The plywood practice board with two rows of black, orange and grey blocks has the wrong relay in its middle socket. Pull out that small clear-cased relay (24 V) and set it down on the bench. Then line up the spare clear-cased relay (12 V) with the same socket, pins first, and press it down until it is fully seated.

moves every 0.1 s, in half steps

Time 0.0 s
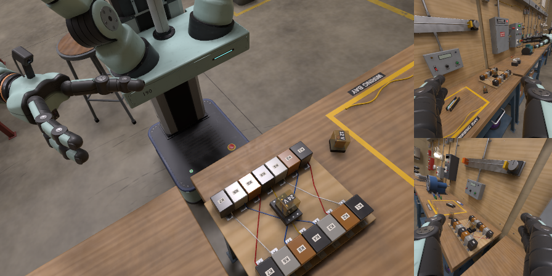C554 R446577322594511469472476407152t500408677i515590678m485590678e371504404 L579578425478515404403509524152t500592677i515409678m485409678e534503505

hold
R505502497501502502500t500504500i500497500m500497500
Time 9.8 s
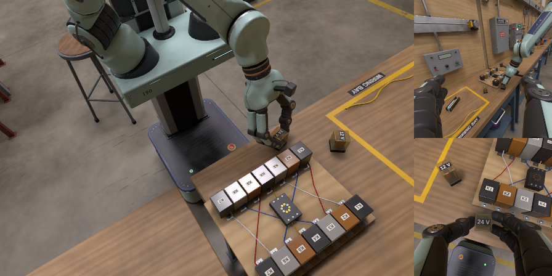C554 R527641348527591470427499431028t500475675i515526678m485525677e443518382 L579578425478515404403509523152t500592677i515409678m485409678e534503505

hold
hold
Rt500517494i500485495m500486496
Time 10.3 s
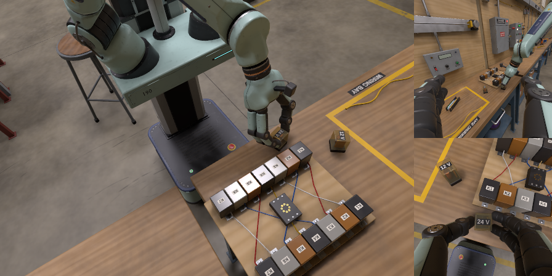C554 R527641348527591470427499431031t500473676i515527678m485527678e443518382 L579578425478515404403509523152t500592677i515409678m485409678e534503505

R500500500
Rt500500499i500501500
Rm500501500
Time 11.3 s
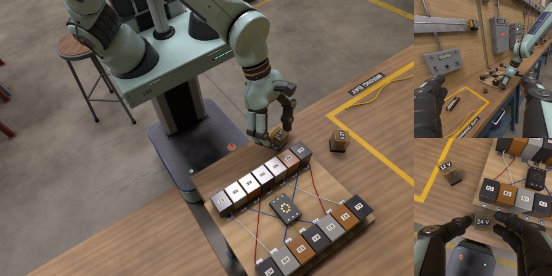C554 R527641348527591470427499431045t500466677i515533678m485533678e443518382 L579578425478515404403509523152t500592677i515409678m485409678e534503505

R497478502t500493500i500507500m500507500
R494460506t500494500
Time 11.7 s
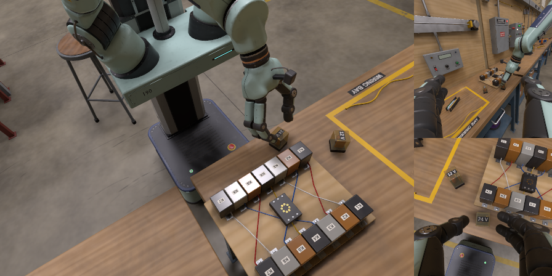C554 R526632350528591470428499431058t500459677i515539678m485539678e438515383 L579578425478515404403509524152t500592677i515409678m485409678e534503505

R520454498501486502500
R539470491501478502500
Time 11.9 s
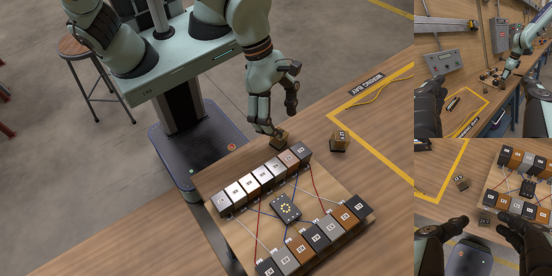C554 R528628350529591471431499428058t500459677i515539678m485540678e436515382 L579578425478515404403509524152t500592677i515409678m485409678e534503505

R559484487502470499500
R569494483502466499500
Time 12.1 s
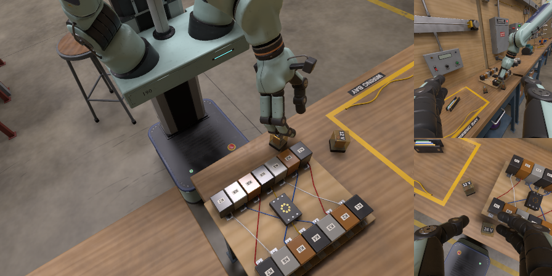C554 R534626348532591474439499421058t500459677i515539678m485540678e437518378 L579578425478515404403509523152t500592677i515409678m485409678e534503505

R570496481502464499500
R571502482501464497500
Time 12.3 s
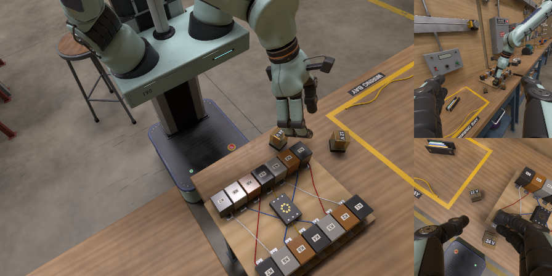C554 R544626346535592481453500412058t500459677i515539678m485540678e439523373 L579578425478515404403509523152t500592677i515409678m485409678e534503505

R572508482501464497500
R571514482499464498500
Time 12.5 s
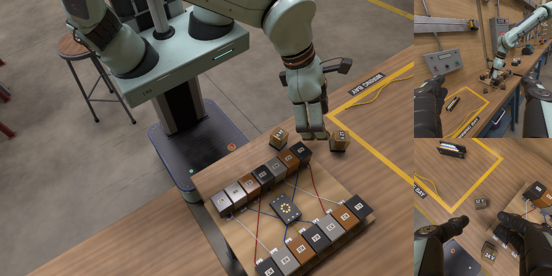C554 R551627345538592486465500406058t500459677i515539678m485540678e442529367 L579578425478515404403509523152t500592677i515409678m485409678e534503505

R565516481499468498500e536562466
R550516487501474497500e530550476
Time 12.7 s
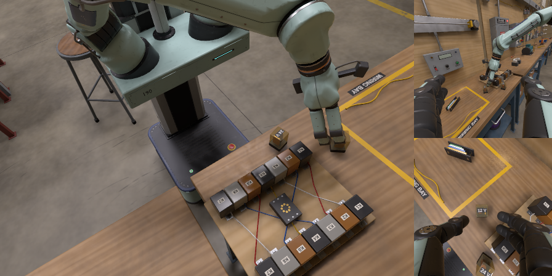C554 R558629343539592490476500403058t500459677i515539678m485540678e447536363 L579578425478515404403509523152t500592677i515409678m485409678e534503505

R534512492501482497500e521538481
R519508496e508524486
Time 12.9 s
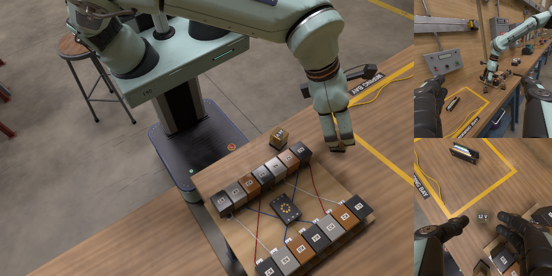C554 R561630342540591493481500402058t500459677i515539678m485540678e449540361 L579578425478515404403509523152t500592677i515409678m485409678e534503505

R506506499499498498500e501514490
hold
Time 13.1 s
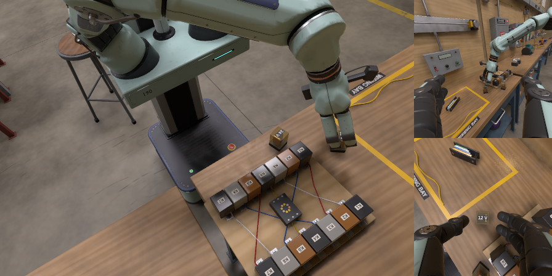C554 R562631342540591493482500402058t500459677i515539678m485540678e449542360 L579578425478515404403509523152t500592677i515409678m485409678e534503505

hold
hold
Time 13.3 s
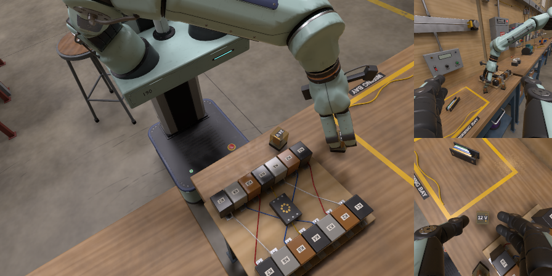C554 R562631342540591492482500402058t500459677i515539678m485540678e449542360 L579578425478515404403509523152t500592677i515409678m485409678e534503505

R502508499t500504500i500496500m500497500
R503518498500498500500t500505500i500495500m500495500
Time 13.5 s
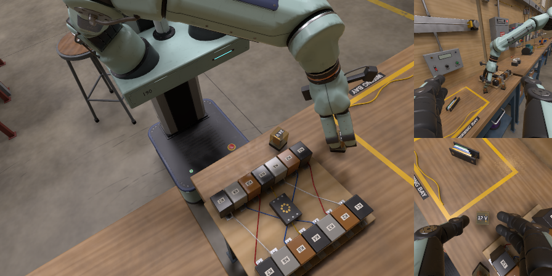C554 R562632342540591492482500402054t500461677i515538678m485538678e449543360 L579578425478515404403509523152t500592677i515409678m485409678e534503505

R506532499t500505500i500495500
R506542499500496500500t500504500i500496500m500496500
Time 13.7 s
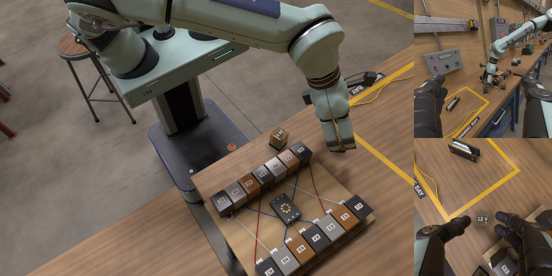C554 R562634342540591493482500402049t500463677i515535678m485536678e450544359 L579578425478515404403509523152t500592677i515409678m485409678e534503505

R506544499t500508498i500494499m500495499
R508538498t500501500i500499500m500499500
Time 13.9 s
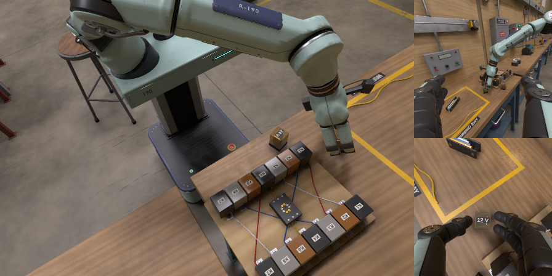C554 R563639342540591493484500401044t500467676i515533678m485534678e452547358 L579578425478515404403509523152t500592677i515409678m485409678e534503505

R506526499m500499500
R502516499
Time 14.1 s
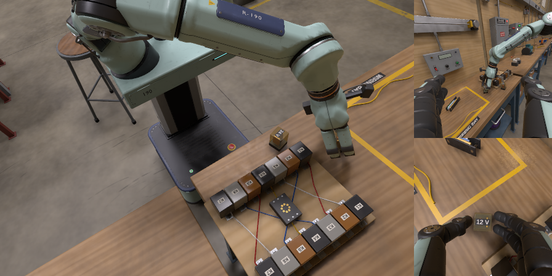C554 R564643342540591493484500401044t500466676i515532678m485533678e453549358 L579578425478515404403509523152t500592677i515409678m485409678e534503505

hold
hold
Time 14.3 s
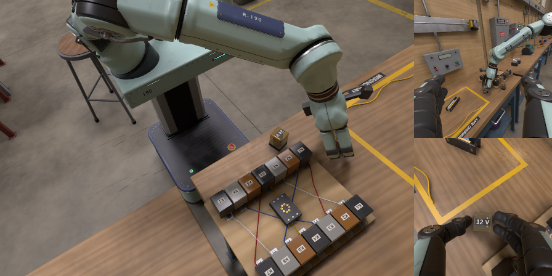C554 R564643342541591493484500401044t500466677i515533678m485533678e453549358 L579578425478515404403509523152t500592677i515409678m485409678e534503505

hold
Rt500502500i500498500
Rt500505500i500495500m500496501
Rt500505500
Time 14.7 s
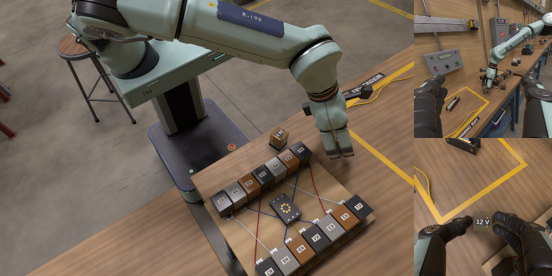C554 R564643342541591493484500401041t500468677i515531678m485532678e453549358 L579578425478515404403509523152t500592677i515409678m485409678e534503505

Rt500505500i500495500m500496500
Rt500505500i500495500m500494500
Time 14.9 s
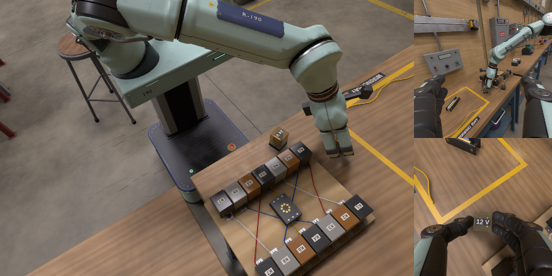C554 R564643342541591493484500401035t500471677i515528678m485529678e453549358 L579578425478515404403509523152t500592677i515409678m485409678e534503505

Rt500505500i500495500m500494500
Rt500499500i500501500m500495500
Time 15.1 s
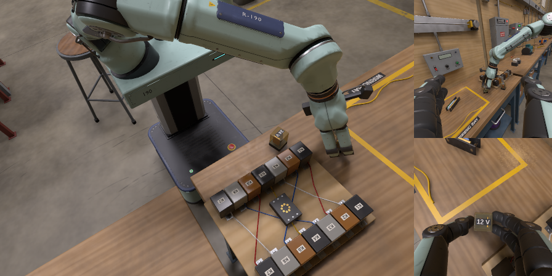C554 R564643342541591493484500401032t500472677i515527678m485527679e453549358 L579578425478515404403509523152t500592677i515409678m485409678e534503505

Rt500514495i500490497m500490497
Rt500528488i500479492m500481492
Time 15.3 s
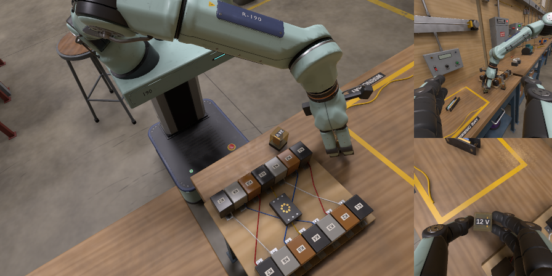C554 R564643342540591493484500401031t500472677i515526678m485526679e453549358 L579578425478515404403509523152t500592677i515409678m485409678e534503505

Rt500538481i500471488m500473488
Rt500536482
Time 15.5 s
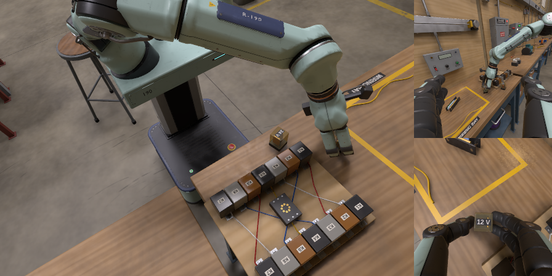C554 R564643342540591493484500401028t500475676i515525678m485525678e453549358 L579578425478515404403509523152t500592677i515409678m485409678e534503505

Rm500472489
Rt500535483
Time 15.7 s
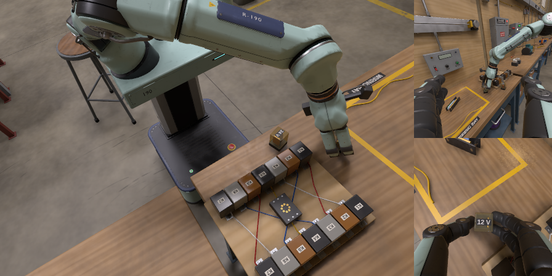C554 R564643342540591493484500401028t500475676i515526678m485525678e453549358 L579578425478515404403509523152t500592677i515409678m485409678e534503505

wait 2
R500494500
R500488500
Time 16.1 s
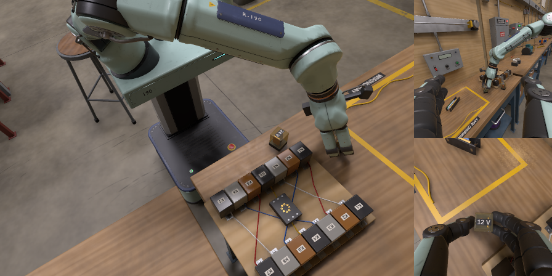C554 R564643342540591493484500401028t500475676i515526678m485525678e453549358 L579578425478515404403509523152t500592677i515409678m485409678e534503505

R500472500
R500458500
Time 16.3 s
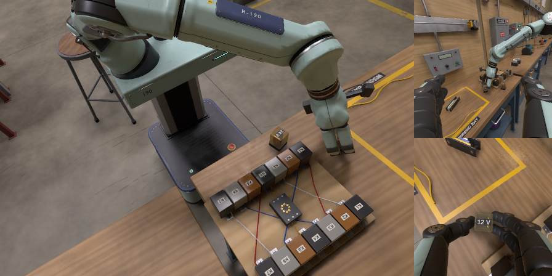C554 R564642342540591493484500401028t500475676i515526678m485525678e452548358 L579578425478515404403509523152t500592677i515409678m485409678e534503505

R500446500
R501444502
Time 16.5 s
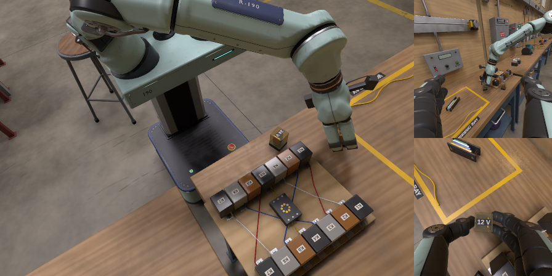C554 R564635342541591493484500401028t500475676i515526678m485525678e451546359 L579578425478515404403509523152t500592677i515409678m485409678e534503505

R501454502
R500470500
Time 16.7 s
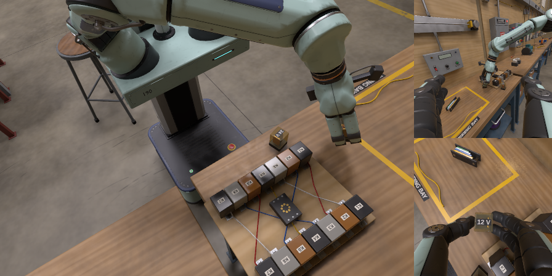C554 R564630342541591493484500401028t500475676i515526678m485525678e451545359 L579578425478515404403509524152t500592677i515409678m485409678e534503505

R500486500
hold
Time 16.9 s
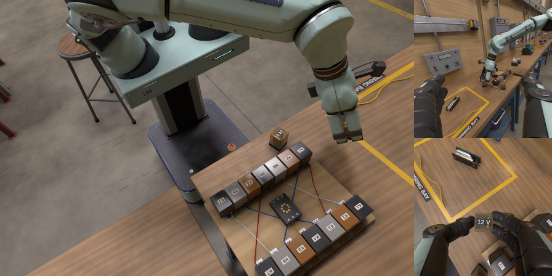C554 R564628342540591493484500401028t500475676i515526678m485525678e450544360 L579578425478515404403509523152t500592677i515409678m485409678e534503505

hold
R492490493500504500500
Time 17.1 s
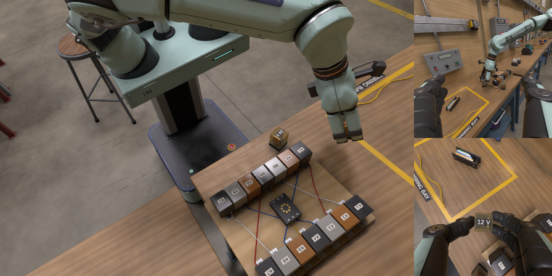C554 R564628342540591493484500401028t500475676i515525678m485525678e450544360 L579578425478515404403509523152t500592677i515409678m485409678e534503505

R482480485500510500500e483490494
R469470470500518500500e472482495
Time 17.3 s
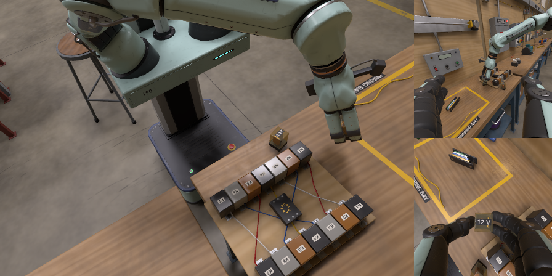C554 R562625340540591491479500402028t500475676i515525678m485525678e449543359 L579577425478515404403509524152t500592677i515409678m485409678e534503505

R457470458500526500500
R449476451500532500500
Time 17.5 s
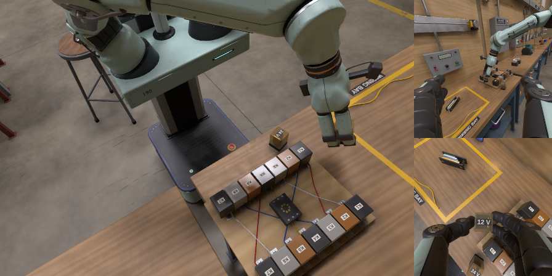C554 R558623336540591488472500404028t500475676i515526678m485525678e445540359 L579578425478515404403509524152t500592677i515409678m485409678e534503505

R446488450500534500500
R445496449498536501500
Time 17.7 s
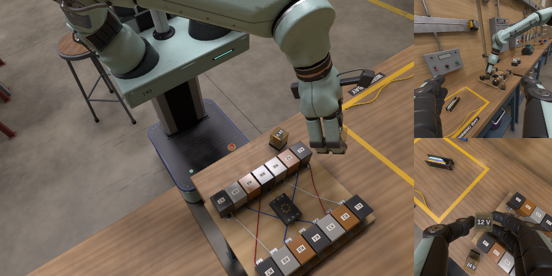C554 R551622329537591482457500410028t500475676i515526678m485525678e442537360 L579578425478515404403509524152t500592677i515409678m485409678e534503505

R447500448499536503500
R447500448501536502500
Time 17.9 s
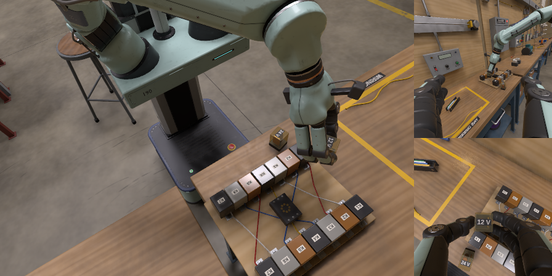C554 R545622323534591477445500416028t500475676i515526678m485525678e440534361 L579578425478515404403509524152t500592677i515409678m485409678e534503505

R445502449500534500500
R444500447498534501500
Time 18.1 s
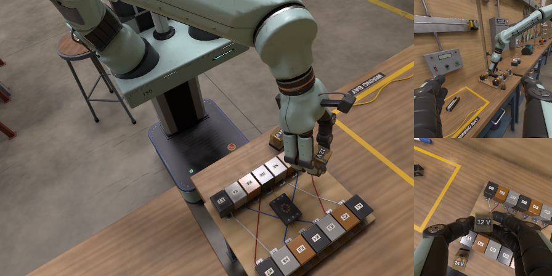C554 R539622317531591473435500424028t500475676i515526678m485525678e437532362 L579578425478515404403509524152t500592677i515409678m485409678e534503505

R447502448498536501500
R450502448498536501500
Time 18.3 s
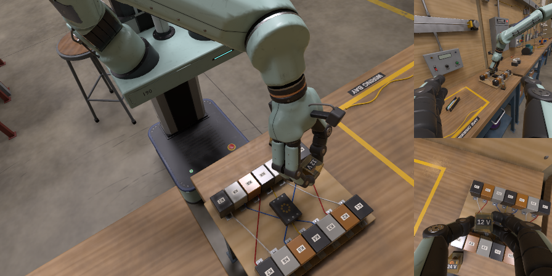C554 R535622313528591470428500431028t500475676i515526678m485525678e436531362 L579578425478515404403509524152t500592677i515409678m485409678e534503505

R449506451498532501500
R454510455498528501500
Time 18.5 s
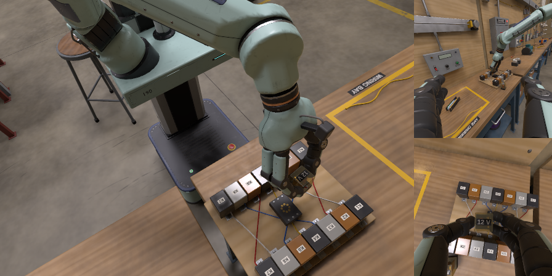C554 R528623306523591466418499442028t500475676i515526678m485525678e435530363 L579578425478515404403509523152t500592677i515409678m485409678e534503505

R462516462500524500500
R476518474500516500500
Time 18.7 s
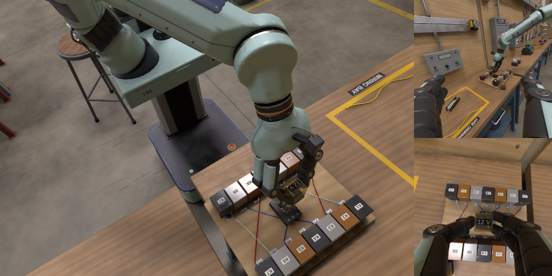C554 R525625302521591464414499449028t500475676i515526678m485525678e435530362 L579578425478515404403509523152t500592677i515409678m485409678e534503505

R485518486501508502500
R493512495
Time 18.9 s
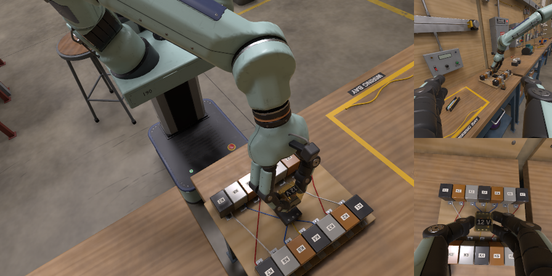C554 R523627301519591464413499451028t500475676i515526678m485525678e435531362 L579578425478515404403509523152t500592677i515409678m485409678e534503505

R497506499498500501500
hold
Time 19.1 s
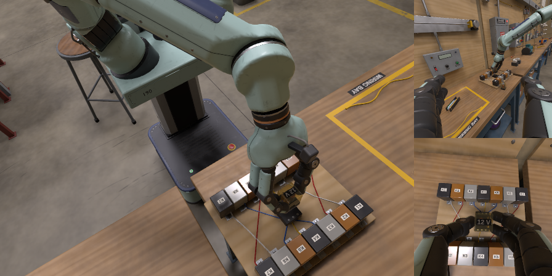C554 R523627301519591464413499451028t500475676i515526678m485525678e435531362 L579578425478515404403509523152t500592677i515409678m485409678e534503505

R500500500
hold
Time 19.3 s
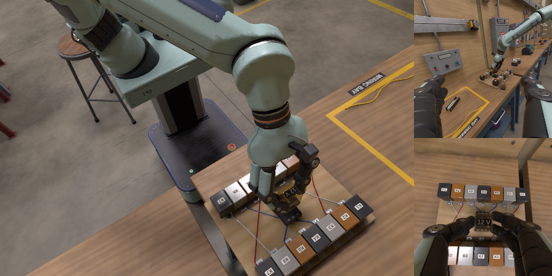C554 R523627301519591463413498451028t500475676i515526678m485525678e435531362 L579578425478515404403509523152t500592677i515409678m485409678e534503505

hold
hold
hold
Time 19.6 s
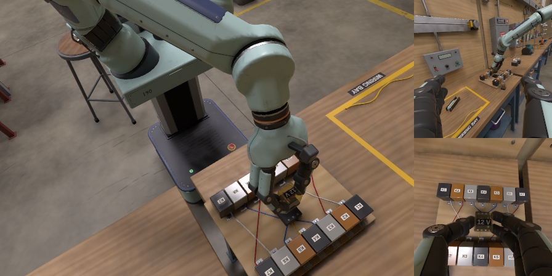C554 R523627301519591463413498451028t500475676i515526678m485525678e435531362 L579578425478515404403509523152t500592677i515409678m485409678e534503505

R501508502
R501516502
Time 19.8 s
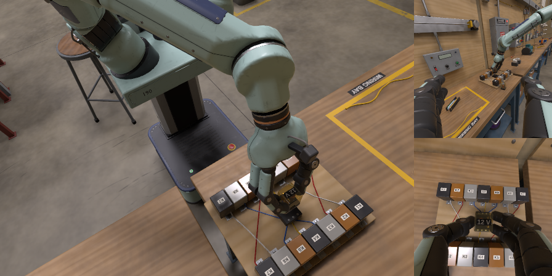C554 R523628301519591463413499451028t500475676i515526678m485525678e435531362 L579578425478515404403509523152t500592677i515409678m485409678e534503505

R500526500500502500500t500534484i500471488m500471488
R500530500
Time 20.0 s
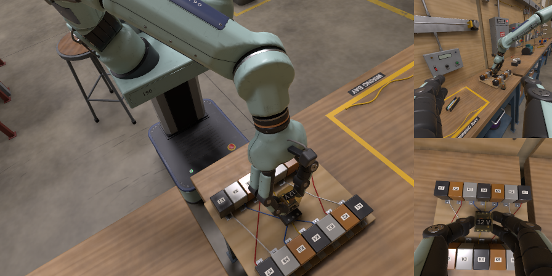C554 R523631301519591463412498452028t500475676i515525678m485525678e436532361 L579578425478515404403509523152t500592677i515409678m485409678e534503505

R500526500
R500518500
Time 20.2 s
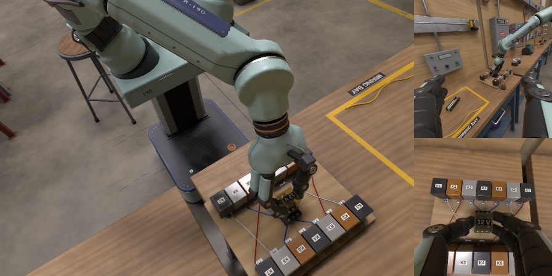C554 R523634301519591463412498452028t500475676i515525678m485525678e437533361 L579578425478515404403509523152t500592677i515409678m485409678e534503505

R498514501e505500501
R498512501e505500501
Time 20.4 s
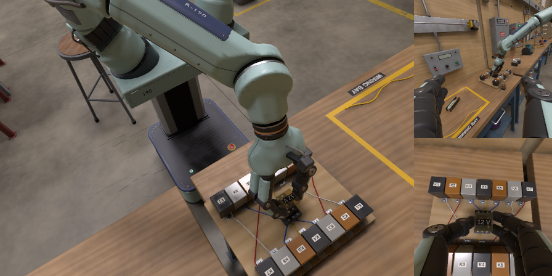C554 R523636301519591463413499452028t500475676i515525678m485525678e438533361 L579578425478515404403509523152t500592677i515409678m485409678e534503505

R500514500e504504500
R500520500e505508497
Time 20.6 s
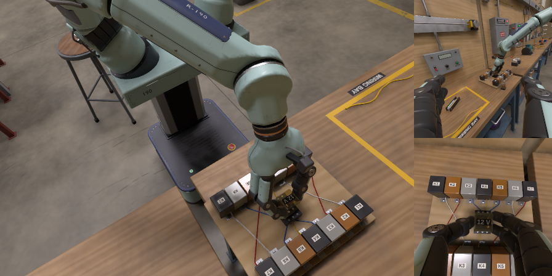C554 R523636301519591463413498452028t500475676i515525678m485525678e438533361 L579578425478515404403509523152t500592677i515409678m485409678e534503505

R500528500e507510496
R500536500e509514492
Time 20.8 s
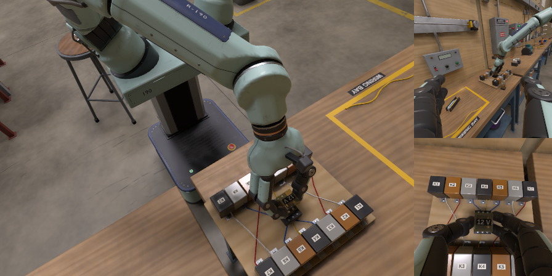C554 R523636301519591462412499452028t500475675i515525677m485525677e438533361 L579577425478515404403509523152t500592677i515409678m485409678e534503505

R500542500t500535483i500472489m500472489e509516492
R500544500e511516491
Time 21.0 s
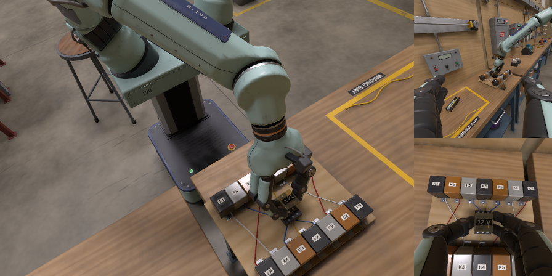C554 R523637301520590462412499452028t500475675i515526677m485526677e439534361 L579577425478515404403509523152t500592677i515409678m485409678e534503505

Re509516492
R497544499
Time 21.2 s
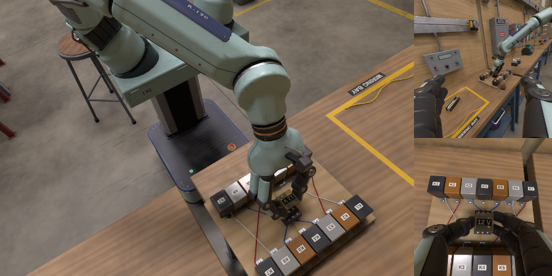C554 R524637301520590462412498452028t500476675i515526677m485526677e439533361 L579578425478515404403509523152t500592677i515409678m485409678e534503505

hold
hold
R497534499
